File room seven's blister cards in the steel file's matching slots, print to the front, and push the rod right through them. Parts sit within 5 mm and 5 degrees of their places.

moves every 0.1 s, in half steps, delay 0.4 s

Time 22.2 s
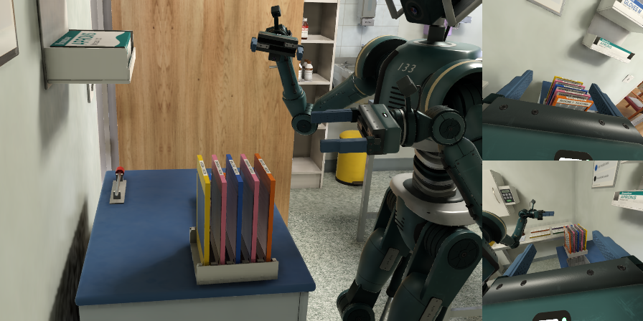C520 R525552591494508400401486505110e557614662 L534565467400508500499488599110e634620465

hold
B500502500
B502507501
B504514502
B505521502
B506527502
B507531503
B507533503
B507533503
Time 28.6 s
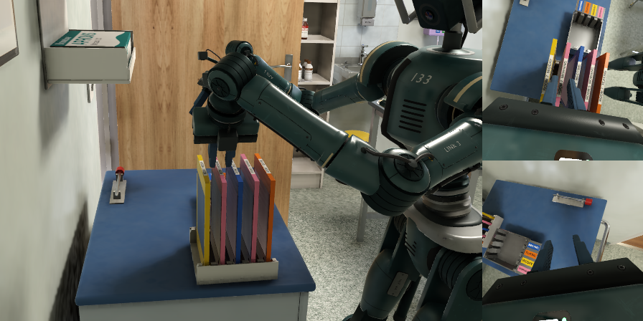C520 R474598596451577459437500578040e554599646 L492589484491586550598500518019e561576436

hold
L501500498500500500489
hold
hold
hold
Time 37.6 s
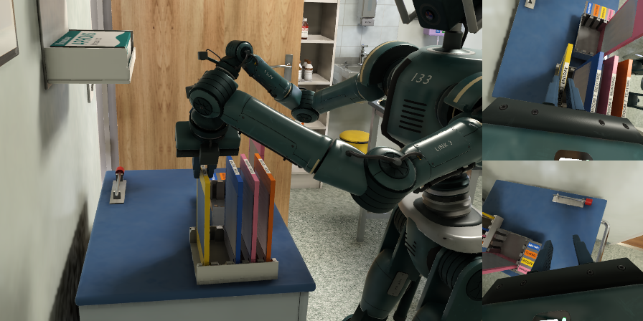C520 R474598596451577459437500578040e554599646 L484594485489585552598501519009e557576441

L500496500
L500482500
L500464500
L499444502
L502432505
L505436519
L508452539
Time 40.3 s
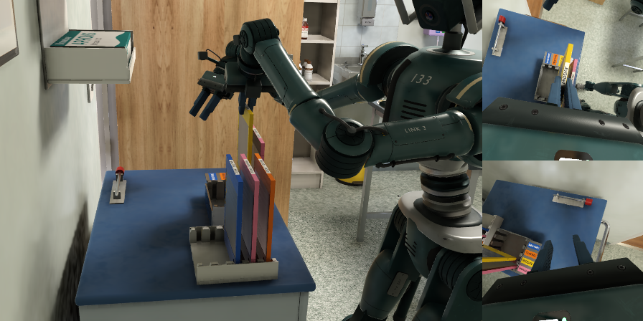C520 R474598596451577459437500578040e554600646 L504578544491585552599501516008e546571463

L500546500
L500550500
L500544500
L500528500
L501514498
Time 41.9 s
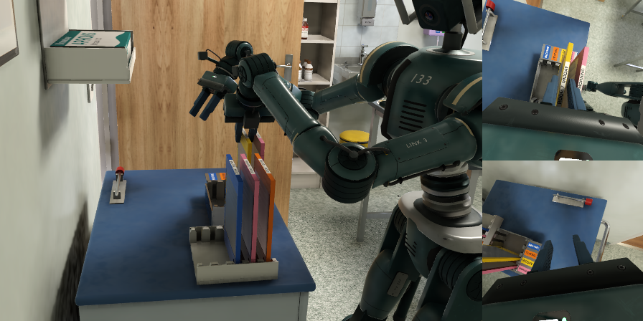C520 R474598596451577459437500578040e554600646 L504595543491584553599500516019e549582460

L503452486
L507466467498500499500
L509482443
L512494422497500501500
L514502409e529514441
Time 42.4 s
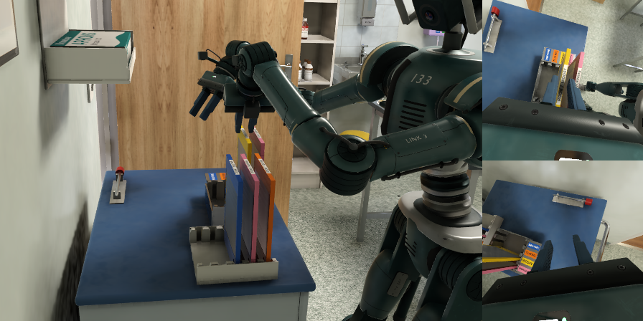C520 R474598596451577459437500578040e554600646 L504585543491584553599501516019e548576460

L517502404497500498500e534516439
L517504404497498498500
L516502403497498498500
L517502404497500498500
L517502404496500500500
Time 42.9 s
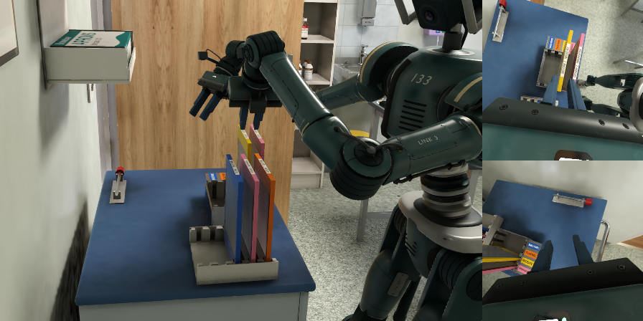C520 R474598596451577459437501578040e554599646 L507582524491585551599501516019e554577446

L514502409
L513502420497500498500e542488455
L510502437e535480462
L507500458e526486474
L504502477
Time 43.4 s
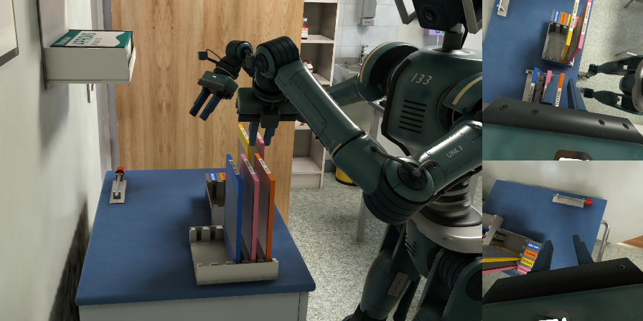C520 R474598596451577459437501578040e554599646 L512583497491587548598501518019e566578431

L500502491
hold
L500500500
hold
L500508504
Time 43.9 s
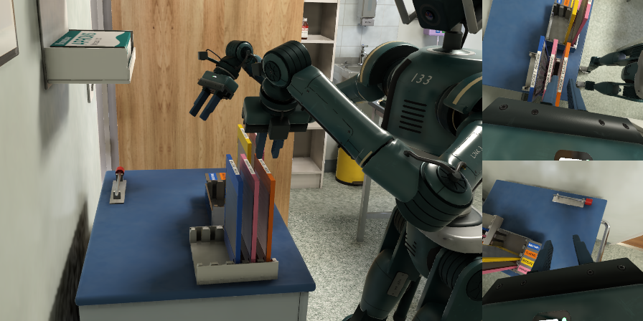C520 R474598596451577459437500578040e554599646 L514583485492588547598500517019e572575424

L499522511
L499534518497498501500
L497538521
L498534520
L497532517
L499522511
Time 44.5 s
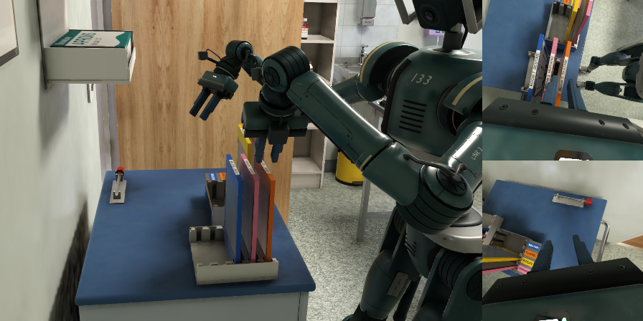C520 R474598596451577459437500578040e554599646 L514588487491588547598500518019e572577425

L500510504
hold
hold
L500500500500500500489
hold
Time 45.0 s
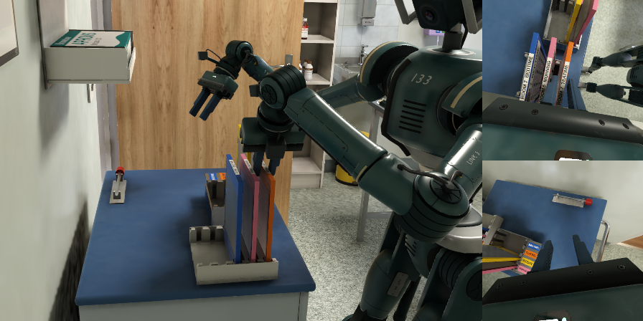C520 R474598596451577459437500578040e554599646 L514595490491588546598501518019e572581425

hold
hold
L500498500500500500497
hold
L500490500
L500476500
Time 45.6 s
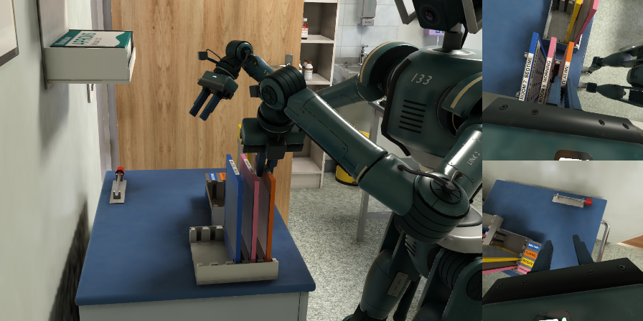C520 R474598596451577459437500578040e554599646 L514595490491588546598501518009e572581425

L499458502
L499440502
L499424506
L497412517e472444517
L496406523e475426516
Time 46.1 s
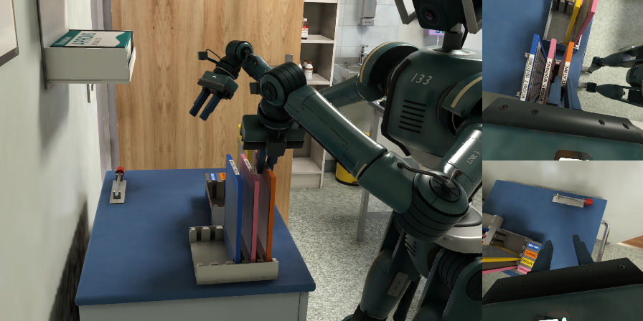C520 R474598596451577459437500578040e554599646 L514591490491588546598500518008e571578426

Re500500500 L497402526e478416519
L496402528e478420527
L495402529e482416531
L493406533e488412534
L488410541e486418545
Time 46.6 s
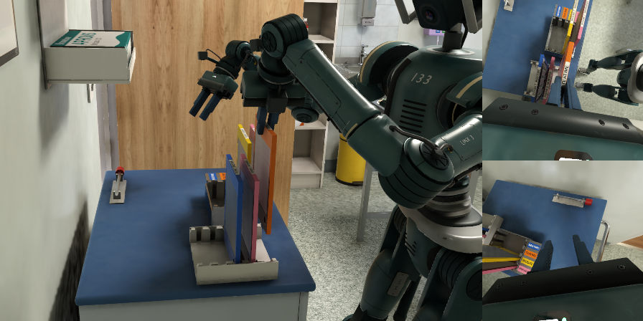C520 R474598596451577460437500578040e554599646 L513566495491588546598500518008e564562431

L482428556e478434559
L471456576
L463480587
L460494592499502502500
L462510589
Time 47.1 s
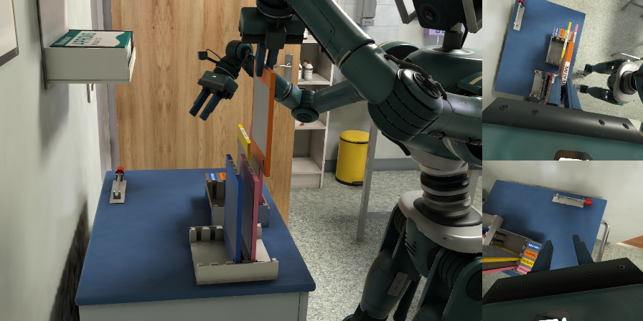C520 R474598596451577460437500578040e554599646 L510541506491588546598500518008e559540442

L465532582
L473556565502500501500
L483580546
L493594533
L497598526
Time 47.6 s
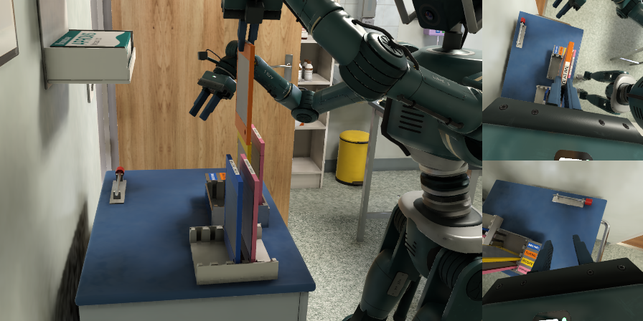C520 R474598596451577460437500578040e554599646 L501540528491589546598501517008e551535463

L499594522500502500500
L498586520
L497570517
L498548512
L501526507
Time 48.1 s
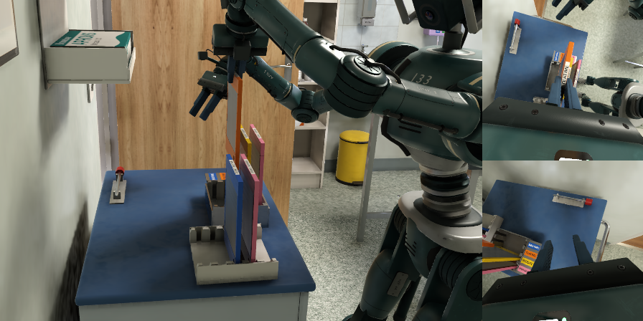C520 R474598596451577459437500578040e554599646 L497566539491588546599501517008e547549463

L501510503
hold
hold
L498512499501502498500
L497526496
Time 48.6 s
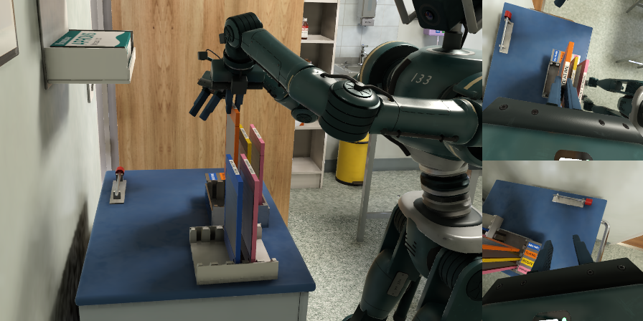C520 R474598596451577459437500578040e554599646 L497578542491588546599501516008e546555462

L499536497
L500540500
L500546500
L500548500
L500540500
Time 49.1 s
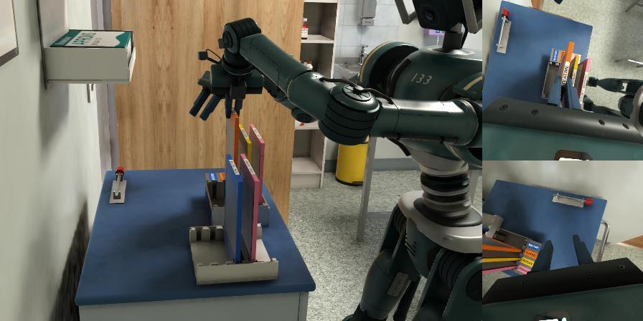C520 R474598596451577459437500578040e554599646 L497583542493588547599500516008e546558462

L500528500
L500514500
hold
hold
hold
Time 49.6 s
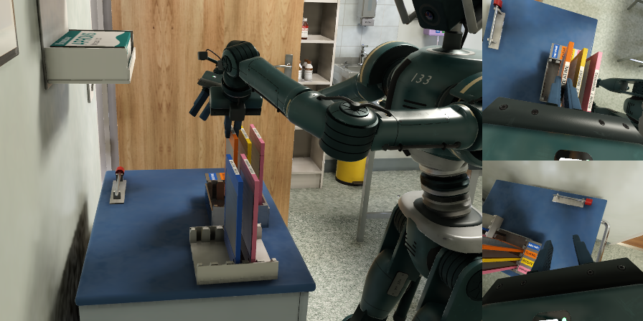C520 R474598596451577459437500578040e554599646 L497593542493588547599500516008e547564460

L501500498500500500511
hold
L500500500
hold
L500498500
L500486500
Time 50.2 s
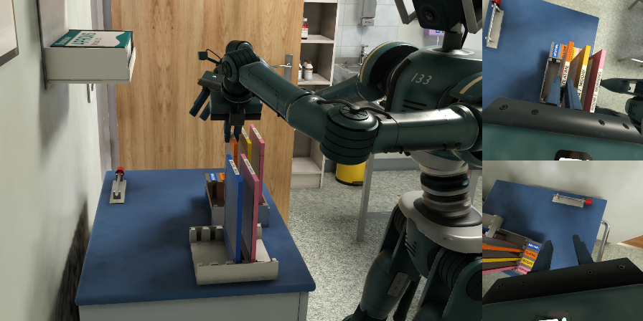C520 R474598596451577459437500578040e554599646 L497595542492588547599500516019e547564460

L500470500
L501456498
L499448493
L500458475
L500474454502500501500
L503490430
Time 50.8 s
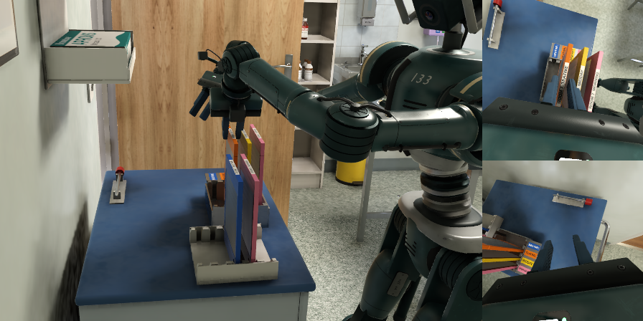C520 R474598596451577459437500578040e554599646 L497590542493588547599500515019e547561460

L505498413503498499500
L505502406
L504502403
L504502403500500500500
L505502402502500501500
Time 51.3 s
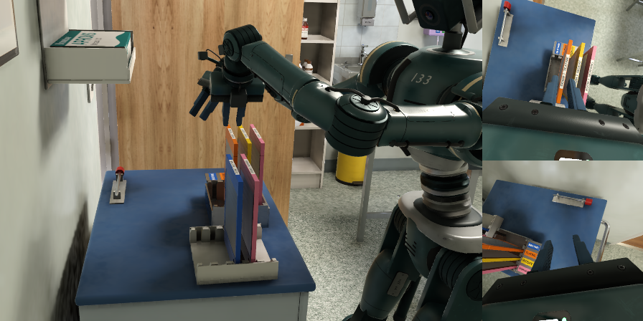C520 R474598596451577459437501578040e554599646 L497582530492588547599501516019e551560450

L505502402
L505500406501498498500
L503500414501498498500
L503502426
L503502446
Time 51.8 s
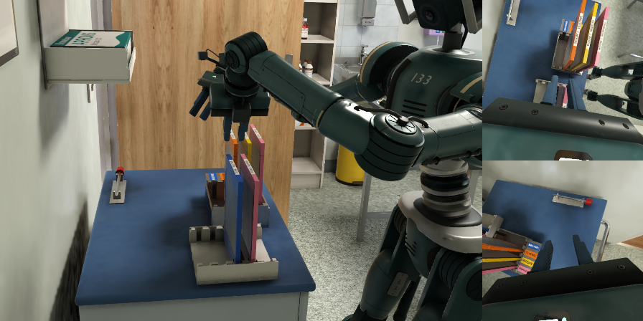C520 R474598596451577459437501578040e554599646 L499583503491587549599501517019e561563434

L501500466500500500500
L500500484
hold
hold
hold
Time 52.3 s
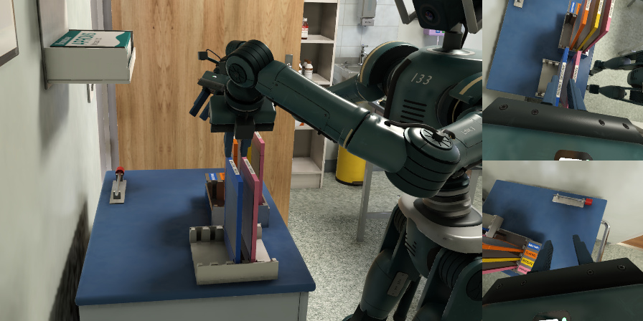C520 R474598596451577459437500578040e554599646 L500583483491586549598500518019e568564427

L500500500
L500508504
L499522511
L497534517
L498540520499498502500
L498538520
L498532515
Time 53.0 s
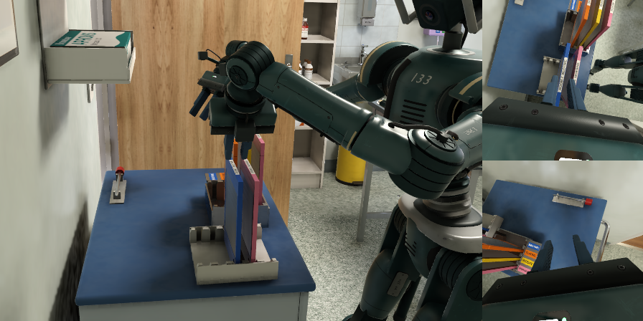C520 R474598596451577459437500578040e554599646 L499585483491586549598500518019e568565427

L498522512e499506502
L499510506e504498497
hold
hold
L500500500500500500489
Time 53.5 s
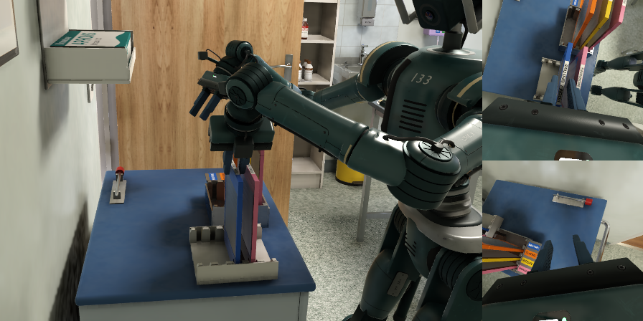C520 R474598596451577459437500578040e554599646 L499594487490587549598501519019e568568427

hold
hold
hold
L500500500502500501497
hold
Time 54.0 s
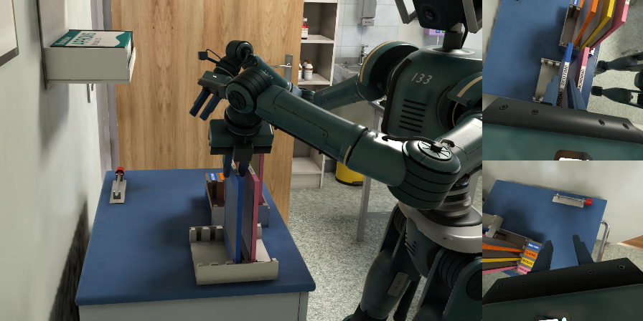C520 R474598596451577459437500578040e554599646 L499594488490587549598501519009e568568427

L500490500
L499476502
L499454502500500500500
L500434500
L497430510
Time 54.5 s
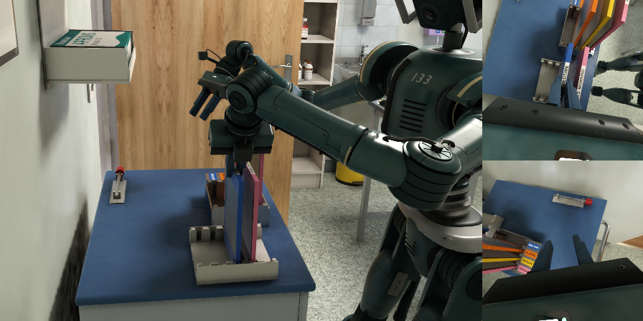C520 R474598596451577459437500578040e554599646 L499594488490586549598501519008e568568427

L495444529
L491468557
L486488582500502500500
L482498598
L481500607
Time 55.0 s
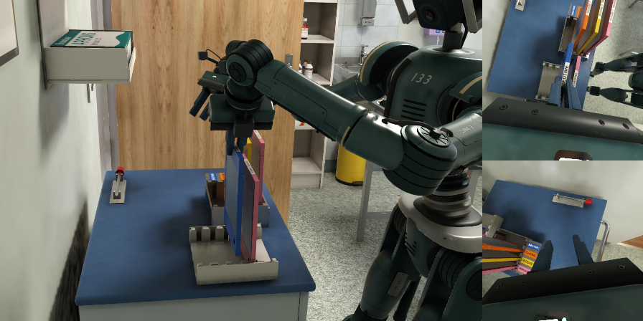C520 R474598596451577460437500578040e554599646 L498579491490586549598501519008e564561431

L483502608
L483502608500502500500
L481502602
L484502594
L487500575
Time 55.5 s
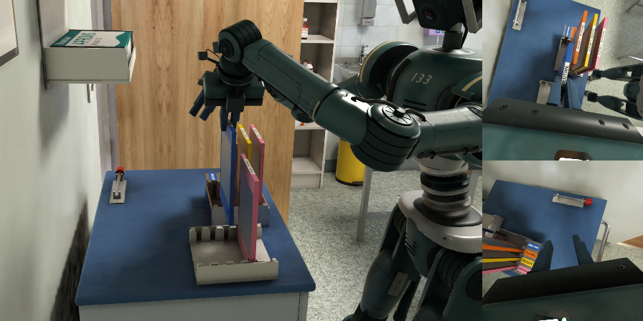C520 R474598596451577460437500578040e554599646 L494577517491586549598501518008e553558446

L491500552
L495500529
hold
L499498502
hold
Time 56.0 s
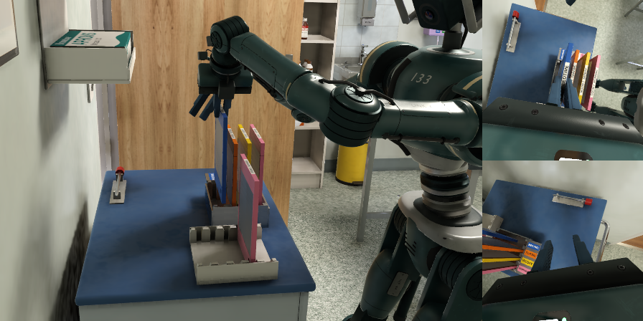C520 R474598596451577460437500578040e554599646 L490578539491587549599501517008e546556464

L500500500
L500508500502502501500
L501520498
L501530498
L500536500
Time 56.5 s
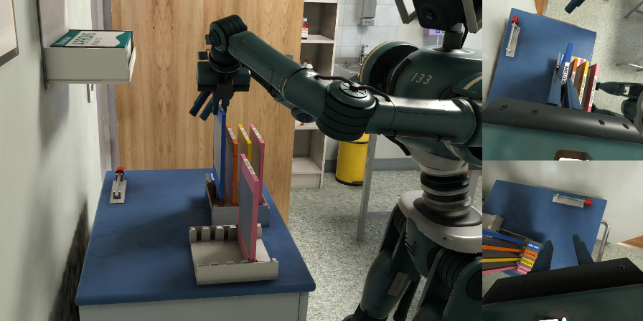C520 R474598596451577459437500578040e554599646 L489578541491586549599501517008e545555466

L500542500500502500500
L500550500
L500546500
L500536500
L501520498
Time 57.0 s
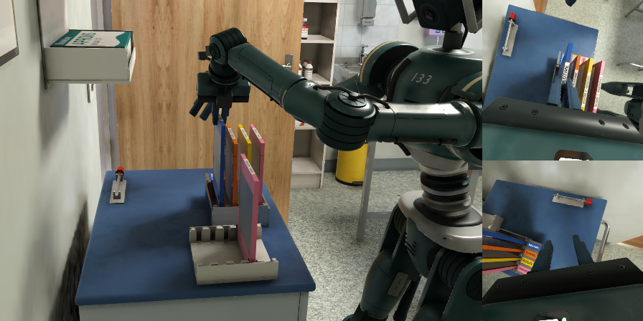C520 R474598596451577459437500578040e554599646 L489588541491586550599501515008e546560464

hold
L500500500
hold
hold
R497508510503494502500 L500502500500500500511
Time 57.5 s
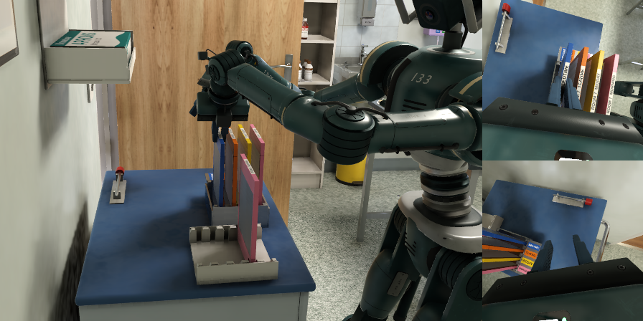C520 R474598596451577459437500578040e554599646 L489594541491586550599501515008e546565462

R490516522505488503500 L500498500
R485522535507482504500 L500484500
R483528543510476506500 L500466500
R481532549512472507500 L502450497
R480536551512472507500 L507442488
R479534550511472509500 L520454465
R479534550511470509500 L533474441
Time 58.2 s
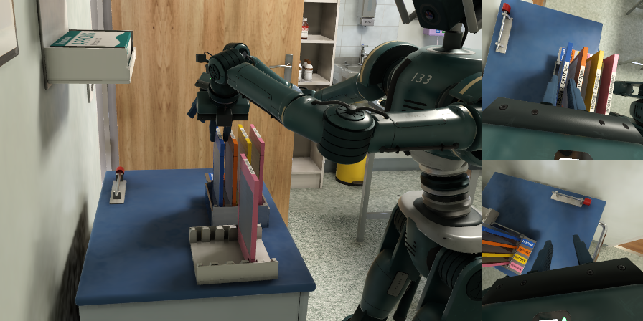C520 R471602602453578458429495570040e556598648 L489592541491586550599501515019e546563463

R479534550514470508500 L544484422
R479534550514472508500 L551488409
R482532545512474507500 L553490406
R485526540510476506500 L555490407
R488520530509482505500 L553490406
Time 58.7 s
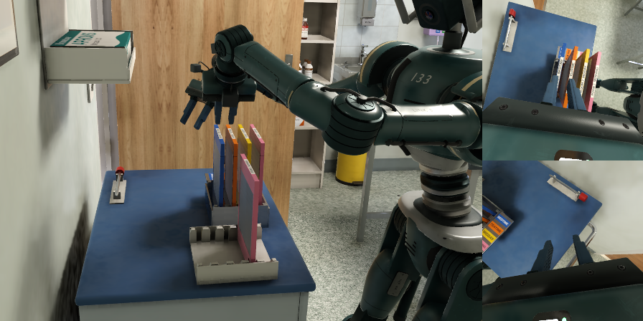C520 R465612617461580454412482544040e556596649 L496580529491586550599501515019e550559451

R493514521505490503500 L553490406e564498428
R496506511503496502500 L550492411
R498502503502498501500 L546490423
L534494444
L520498465
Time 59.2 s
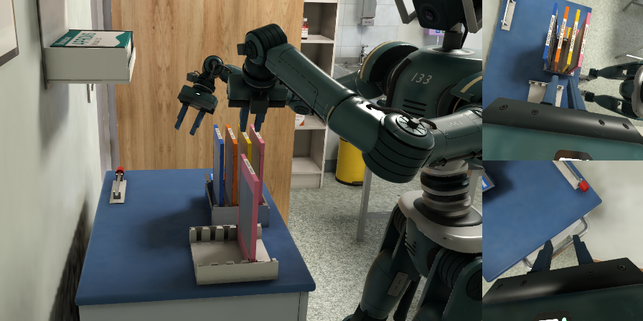C520 R461619627466581453406475525040e552593648 L511577504491586550599502515019e565561429

L509498484
L501498494
hold
L500500500
hold
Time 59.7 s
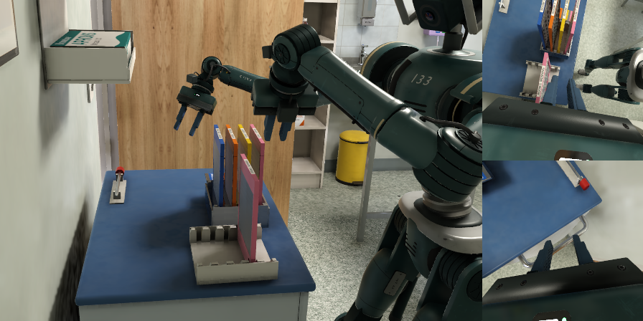C520 R461619627466582453406475524040e552593647 L519576490491586550599501515019e576562420

B500496505
B501491515
B502484525
B503478534
B503473542
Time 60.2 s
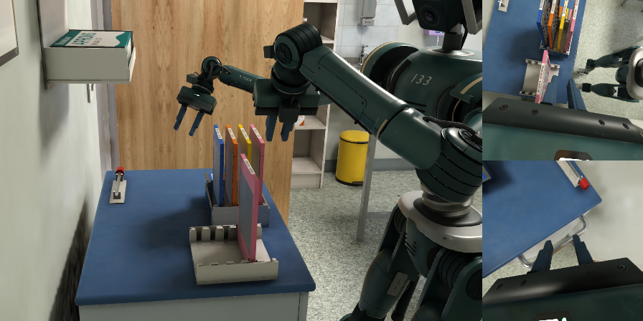C520 R460619626466582453406475523040e551593648 L519576490491586550599501516019e576562421

L499500502 B503470548
B504468552
B505466554
B505466553
B504468551
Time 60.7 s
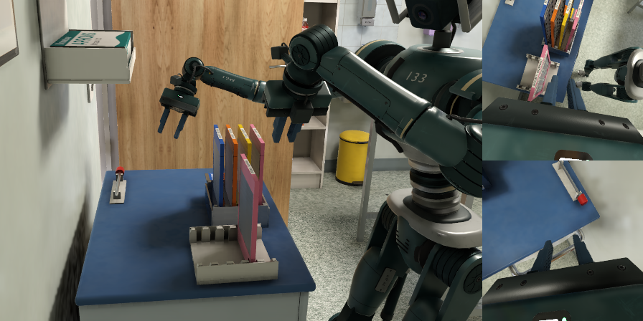C520 R447619615473582449404475511040e534593648 L523576488484586548596501529019e590562427

B504471547
B503474542
B503479534
B502485525
B501491514
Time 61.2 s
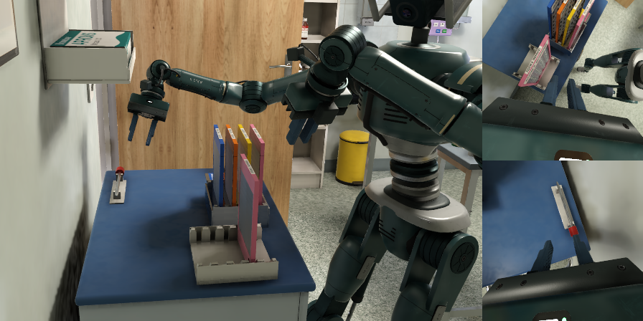C520 R429619594484582444404475490040e508593645 L530576486474586544587501549019e607562440

hold
hold
hold
hold
hold
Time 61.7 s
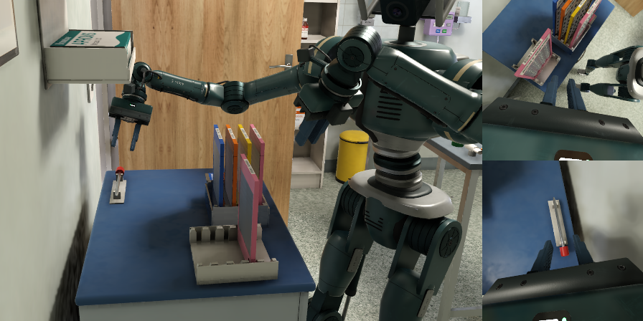C520 R424619587488582444405475484040e498593643 L533576486472586542584501554019e613562446

R490514507
R484528515
R484534515499498498500
R484538512
R490538507
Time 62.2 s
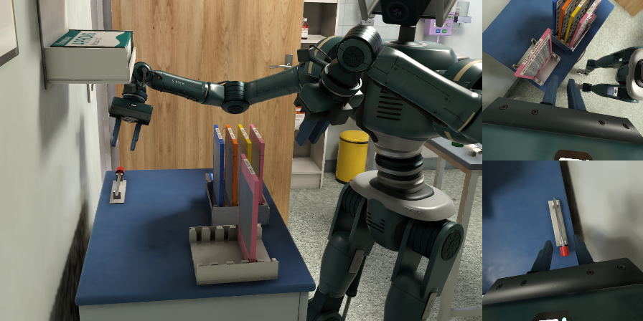C520 R423620588488582444405475484040e498593643 L533576486472586542584501554019e613562445

R497538502
R498538501
R500538500
R499534498
R502528499
